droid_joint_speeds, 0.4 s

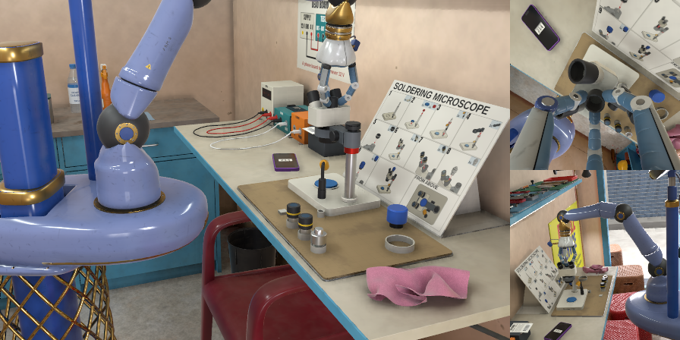R joints -22 24 -11 76 13 82 75, 525 160 252, -4 14 -99, 43 -89 -15, 23, tips 0 -21 146, 19 10 145, -15 8 145. Torso joints 541. Base. Camera 397 -1118 507, -4 95 -32, 100 4 -1

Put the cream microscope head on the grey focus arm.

[0.00, 0.02, 0.00, 0.04, 0.01, -0.06, -0.01, 0.94, 0.000, 0.000, 0.000, -0.002, -0.001, -0.002, -0.003, 0.000, 0.003, -0.001, 0.000, 0.000, 0.000]
